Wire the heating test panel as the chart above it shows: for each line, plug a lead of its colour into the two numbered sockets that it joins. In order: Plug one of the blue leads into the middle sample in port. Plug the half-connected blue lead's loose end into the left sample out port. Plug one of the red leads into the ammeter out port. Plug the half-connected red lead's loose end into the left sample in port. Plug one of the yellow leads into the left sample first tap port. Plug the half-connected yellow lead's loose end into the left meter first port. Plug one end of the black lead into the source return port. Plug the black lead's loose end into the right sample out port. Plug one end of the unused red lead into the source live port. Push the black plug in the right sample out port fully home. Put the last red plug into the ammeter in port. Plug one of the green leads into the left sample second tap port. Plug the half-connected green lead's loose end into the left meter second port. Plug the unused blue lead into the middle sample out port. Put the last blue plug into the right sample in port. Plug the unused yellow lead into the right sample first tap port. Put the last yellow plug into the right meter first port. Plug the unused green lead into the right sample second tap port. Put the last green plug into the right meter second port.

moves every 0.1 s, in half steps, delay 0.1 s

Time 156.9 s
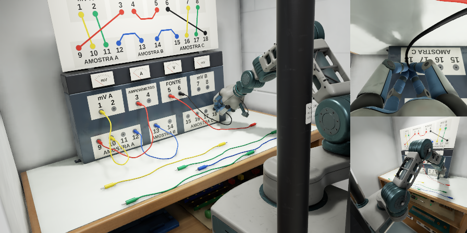C516 R545582573456557570419442497004t500487656i513500657m500510659r492500660e594508469

R496500504
R495498507t500516490i474500483m500468477r534500476
R493498511t500518489i471500480m500465474r537500473
R489498515t500520487i468500477m500462470r540500469
R488498517t500521487i467500476m500461469r541500467
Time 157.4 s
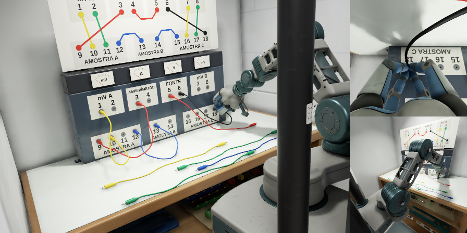C516 R545582573457558569418442497004t500487656i513500657m500510659r493500660e593508470

Rt500521487
Rt500518489m500461470r539500469
R493500509t500514491i473500482m500466475r534500474
R496500504t500511494i478500487m500471481r529500480
